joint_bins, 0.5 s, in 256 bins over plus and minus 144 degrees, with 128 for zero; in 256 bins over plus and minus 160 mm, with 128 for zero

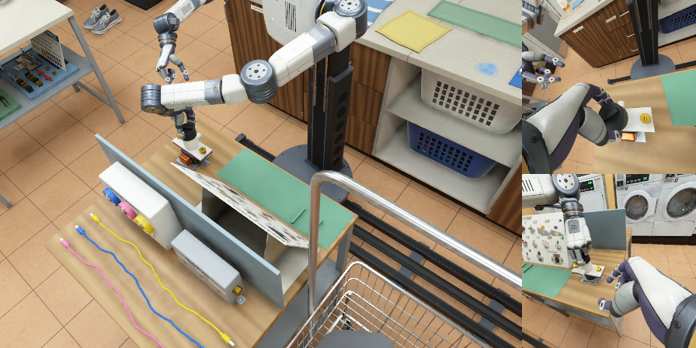R joints 2 62 -9 120 86 -47 30, 462 -216 182, -10 70 -71, 99 14 0, 22, tips 15 21 124, 15 72 125, 7 44 74, -10 41 66, -22 39 60. L joints 80 -3 -86 40 107 -95 -102, 569 -38 140, 8 13 -99, 83 54 14, 52, tips 15 -11 124, 23 -78 125, 6 -78 125, -10 -42 56, -22 -42 51. Torso joints 817. Base. Camera 958 924 1146, -35 -50 -79, -75 66 -8

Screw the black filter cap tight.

128 128 128 128 128 128 128 57 128 128 128 128 128 128 128 128 128 128 128 128 128 128 128 128 132 128 134 129 135 142 176 128 153 131 128 114 129 128 113 129 128 129 130 128 128 128 129 128 128 128
